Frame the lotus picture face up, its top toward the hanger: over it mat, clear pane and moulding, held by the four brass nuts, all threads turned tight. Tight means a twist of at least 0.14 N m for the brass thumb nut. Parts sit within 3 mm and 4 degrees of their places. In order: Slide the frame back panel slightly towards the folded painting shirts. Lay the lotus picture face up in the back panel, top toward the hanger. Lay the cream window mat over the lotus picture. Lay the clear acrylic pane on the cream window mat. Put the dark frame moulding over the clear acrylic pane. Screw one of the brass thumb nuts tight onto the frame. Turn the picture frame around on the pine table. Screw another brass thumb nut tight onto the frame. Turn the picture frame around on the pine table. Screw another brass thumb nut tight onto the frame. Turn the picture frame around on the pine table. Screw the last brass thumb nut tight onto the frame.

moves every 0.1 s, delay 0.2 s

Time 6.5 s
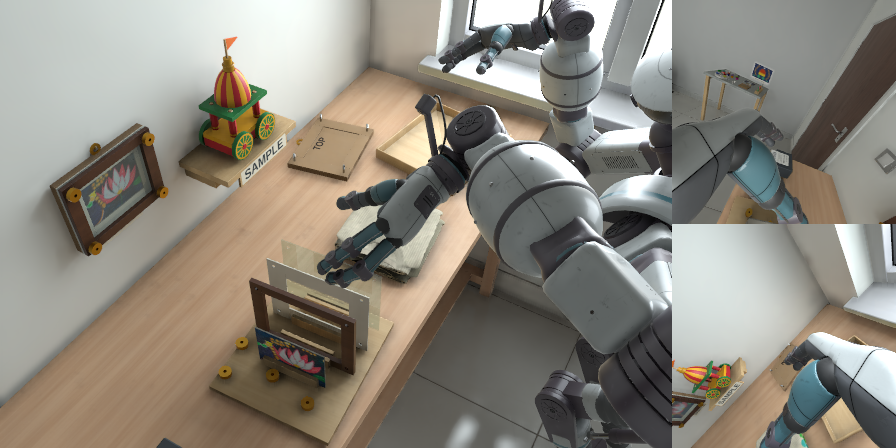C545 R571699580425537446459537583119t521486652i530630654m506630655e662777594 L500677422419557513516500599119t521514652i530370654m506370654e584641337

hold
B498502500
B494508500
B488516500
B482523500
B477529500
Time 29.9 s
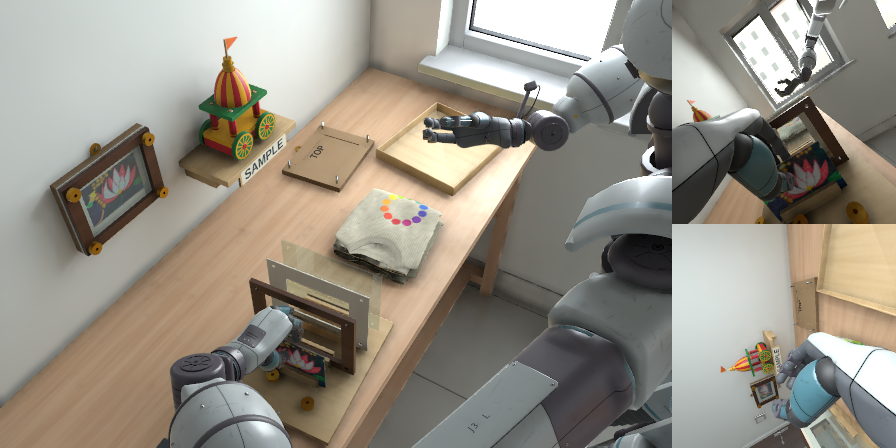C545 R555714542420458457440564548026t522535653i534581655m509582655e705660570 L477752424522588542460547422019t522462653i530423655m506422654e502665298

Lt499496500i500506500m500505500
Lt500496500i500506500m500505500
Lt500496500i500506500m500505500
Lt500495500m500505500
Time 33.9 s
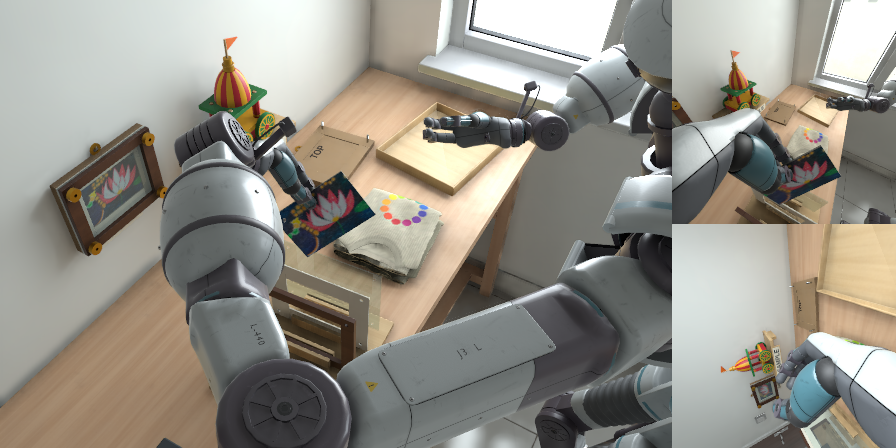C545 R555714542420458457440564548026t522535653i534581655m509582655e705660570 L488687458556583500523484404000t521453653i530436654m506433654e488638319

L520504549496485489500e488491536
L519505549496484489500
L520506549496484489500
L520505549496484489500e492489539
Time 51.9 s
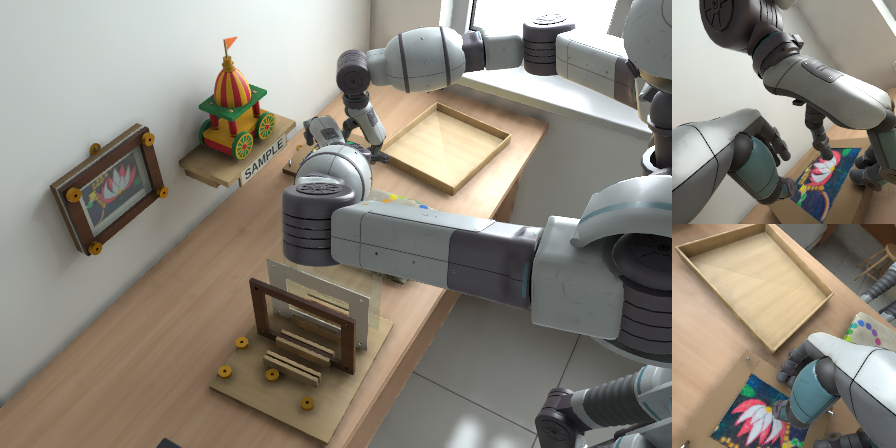C545 R508768590454586522577551462031t521532653i534583654m509584654e616684574 L488758578475581552535558426029t521469654i530420655m506420655e491677428

L507472454501498500500e481478461
L507473454e483479460
Ri500505501m500500501 L506471454501498501500e485478460
L506474453e487480460
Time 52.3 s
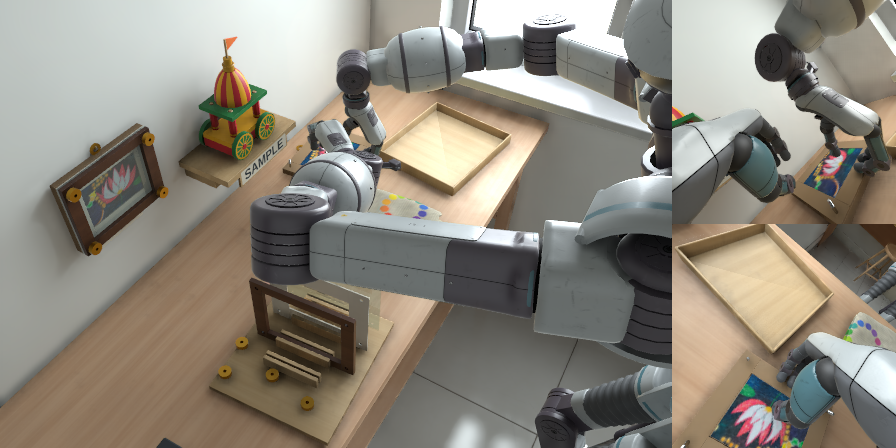C545 R508768590454586522577551462031t521532653i534583654m509584654e616684574 L492747558473580553536559428024t521465653i530420655m506420655e482669412

L505474453501498501500e489482459
Ri501505501 L502474453501498501500e491482457
Ri501505501 L500476452501498500500e493484455
L497476452501497500500e495485454
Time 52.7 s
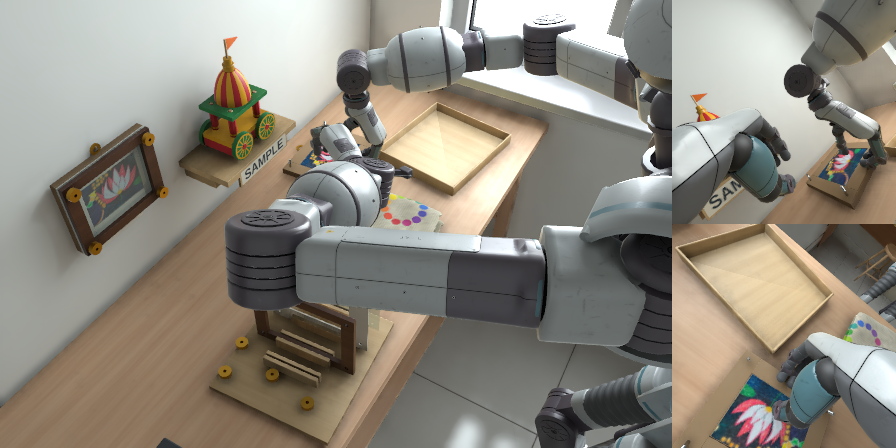C545 R508768590454586522577551462032t521532653i533584654m509584655e616684574 L495735539470579554537561430024t521465653i530420655m506420655e477661394

Rm501500499 L495479451501497501500e497488452
R500502500499502500500 L492480450501497501500e499488448
R499501500498506500500i501506501 L490481450501497501500e502490447
R497500501496511499500 L488482450501497501500e504489443
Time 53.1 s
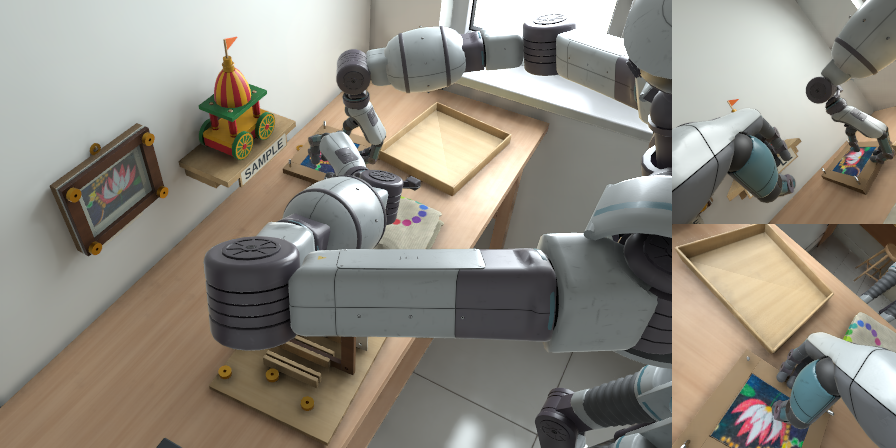C545 R508768590454586522577551462032t521532653i534584654m509584655e616684574 L494725518467578554539563433024t521465653i530420655m506420655e475655375

R494498501494517498500m499500501 L487483450501497501500e508491443
R492497501492522498500 L486484450502497501500e511492441
R491496502491525498500i500502501 L486484450502497501500e514492440
R492496502491526497500i499497500 L486486450502497501500e518496440
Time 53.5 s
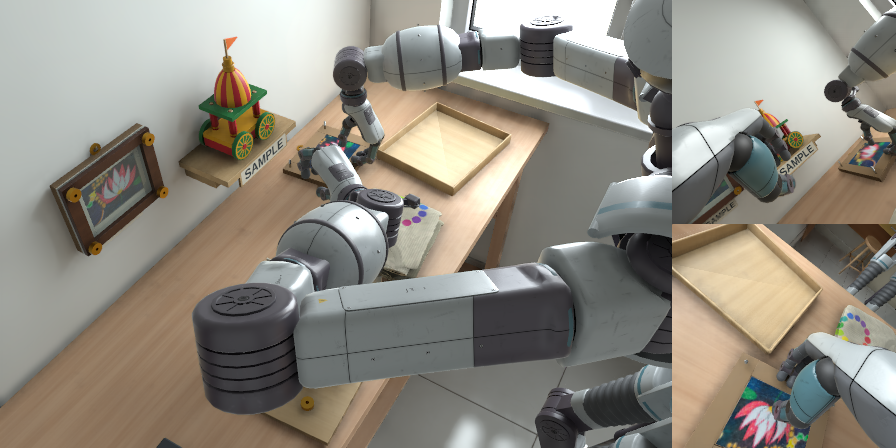C545 R507768591459588524571547448033t521532653i534587655m510584654e614684573 L489717497464576554541565436024t521465653i530420655m506420655e477651351

R492493502491526498500i499495500 L487486450502497501500e523499439
R492493503491525498500i500496499 L487488449501497501500e527499439
R493496503491525498500 L487491448501497501500e532502439
R492498503491525498500 L486494449502497501500e535503441
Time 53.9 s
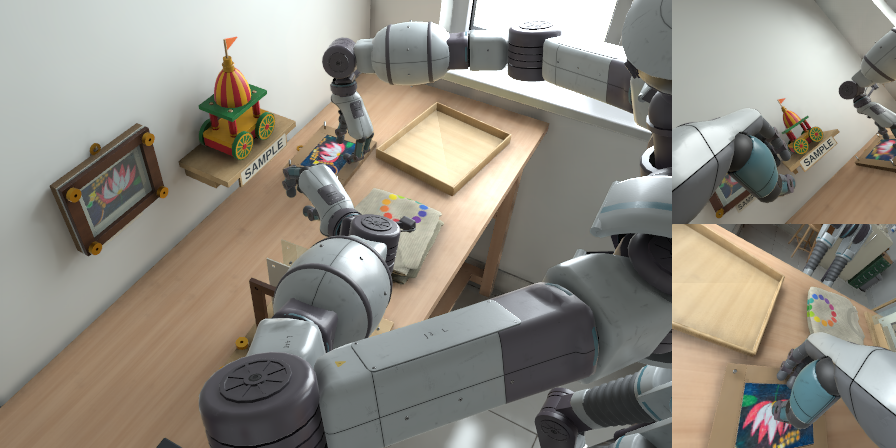C545 R504766592472593525547536420033t521532653i534587655m509584655e607686571 L483711476460574555542568440024t521465653i530420655m506420655e485649326

R491498503492526498500 L485494449502497502500
R492502503491526498500 L486498448501497501500
R493502504491525498500 L486498448502497501500
R493503504491525498500 L486501448502497501500
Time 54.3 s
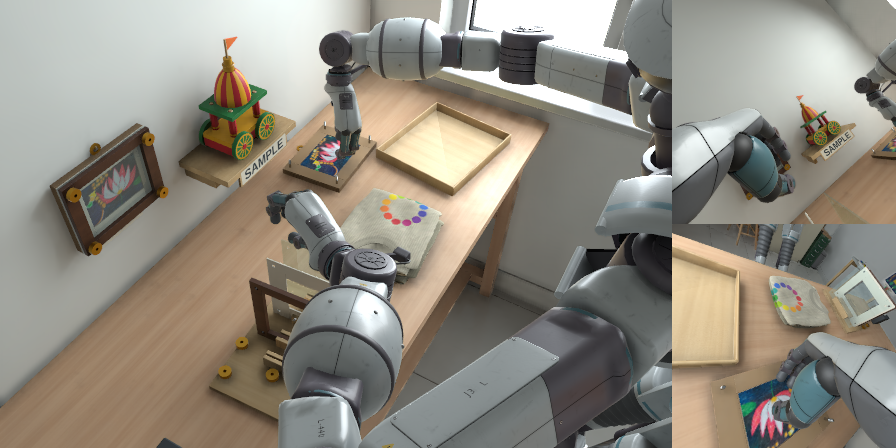C545 R501765593484597521515523404032t521532653i534584655m509584655e602687568 L478707454456571554543570443024t521465653i530420655m506420655e500650300

R493506504491525498500 L486504448502497501500
R493507504492525498500e498504497 L486507449502497501500
R493507504492525498500e501504499 L486509449501497501500
R494507504493522499500 L487511449501497501500
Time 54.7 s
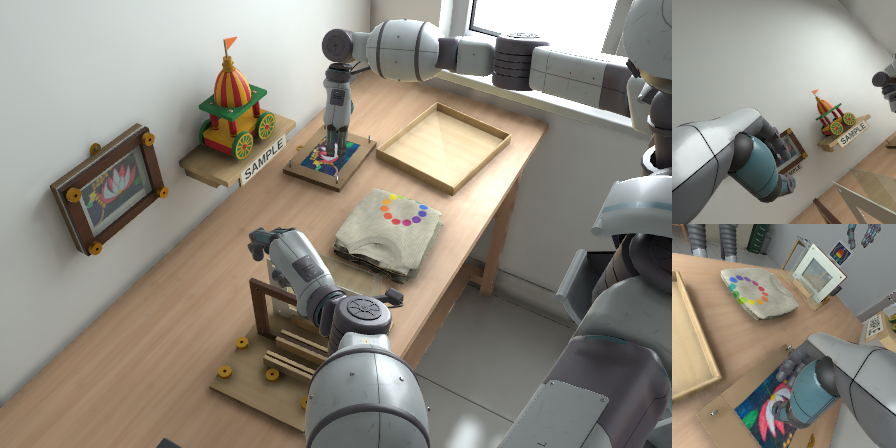C545 R499766594494599512479510403032t521532653i534584655m509584655e599690565 L472707432452569554545572447024t521465653i530420655m506420655e522654279

R496510503494517499500 L487512449502497501500
R497507502496511500500 L486512450502497501500
R499506501498506500500 L486513450501497501500
R500505500 L487514451501497501500
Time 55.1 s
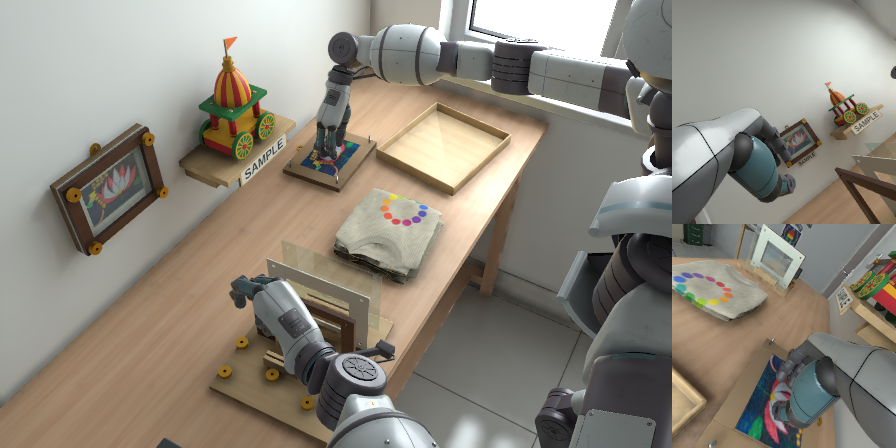C545 R496770595500600501447501415032t521532653i534584655m509584655e599693564 L466711408448567554546575451024t521465653i530420655m506420655e547657264

L488512453502497501500e541514486
R500501500 L490510461e534514490
L492507473501498500500e523511494
L495505485
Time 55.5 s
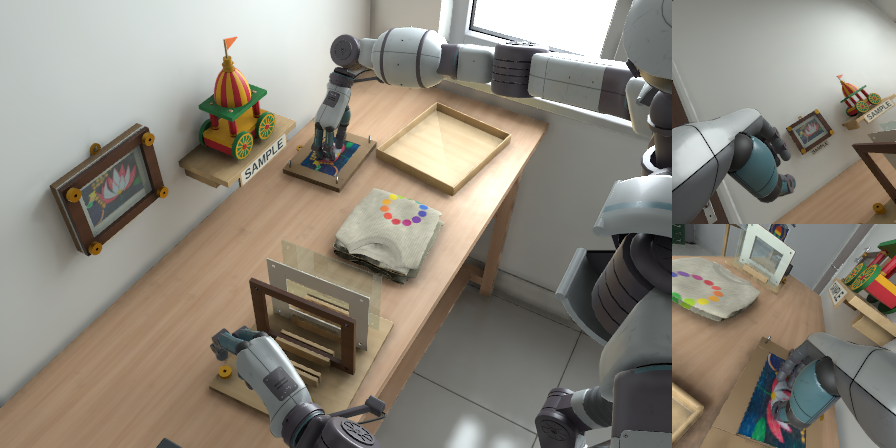C545 R496771595500600500444500417032t521532653i534584655m509584655e599693564 L461716389446565553546576454024t521465653i530420655m506420655e561660259

hold
L499501499
L500500500
hold
